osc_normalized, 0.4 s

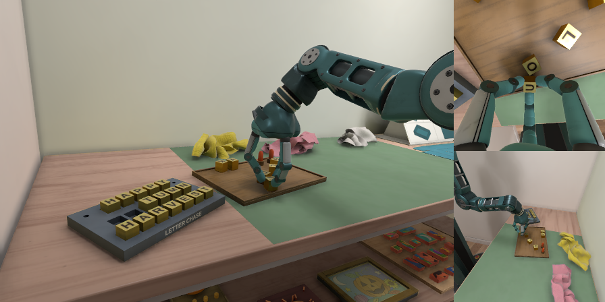R 424 -82 37, 0 0 -100, -84 -54 1, 23, tips 0 -19 152, 18 11 152, -16 9 152. Camera 109 419 248, 64 -72 -26, -73 -68 6

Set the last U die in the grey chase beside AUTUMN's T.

[0.010, 0.038, 0.216, -0.007, -0.038, 0.199, 0.89, 0.000, 0.000, 0.000, -0.003, -0.007, -0.003, 0.007, -0.006, -0.003]
